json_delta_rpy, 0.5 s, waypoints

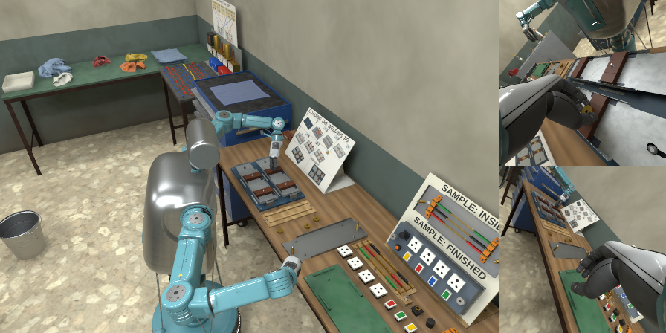R 392 -437 192, 15 21 -97, 55 79 26, 22, tips 15 29 124, 22 65 125, 4 65 125. L 499 376 65, 0 0 -100, 26 97 0, 16, tips 22 -31 125, 24 -63 126, 5 -61 125. Base. Camera 173 -1203 1198, 10 81 -57, 99 -15 -4

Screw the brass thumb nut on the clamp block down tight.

{"right": {"position": {"x": -0.5, "y": 0.0, "z": 0.2}, "thumb": {"thumb_x": -0.2, "thumb_y": 0.1, "thumb_z": 0.0}, "index": {"index_x": 0.0, "index_y": 0.1, "index_z": 0.0}, "middle": {"middle_x": 0.0, "middle_y": 0.2, "middle_z": 0.1}}, "left": {"position": {"x": -0.3, "y": -0.3, "z": 0.0}, "rotation": {"roll": 0.1, "pitch": 0.2, "yaw": -18.8}, "grip": 0.01, "thumb": {"thumb_x": -6.3, "thumb_y": -33.1, "thumb_z": -15.0}, "index": {"index_x": -2.3, "index_y": 17.5, "index_z": -7.0}, "middle": {"middle_x": 0.2, "middle_y": 12.9, "middle_z": -6.0}}}
